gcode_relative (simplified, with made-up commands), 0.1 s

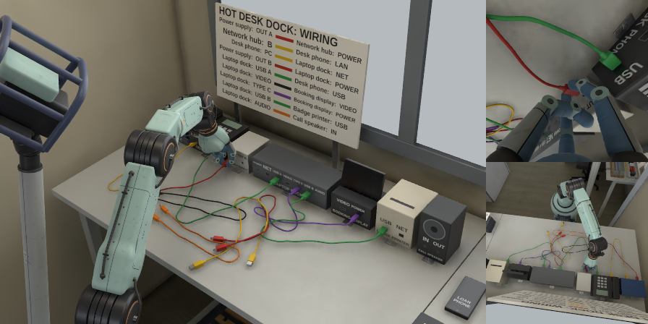R 623 235 43, 28 -4 -96, 96 7 28, 20, tips 0 29 102, 12 4 148, -11 5 148. Base. Camera -495 -911 1179, 59 56 -58, 65 -75 -7

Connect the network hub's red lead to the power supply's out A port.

G91 G1 X1.2 Y-0.8 Z1.0 A0.0 B0.0 C0.0 S4.6
